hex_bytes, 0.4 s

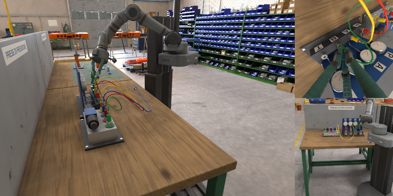R -315 309 1055, -15 81 -57, 73 -30 -62, 11. Base. Camera 432, 0 36 93, 100 1 0

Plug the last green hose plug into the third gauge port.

8537CD886800800800F41800800800
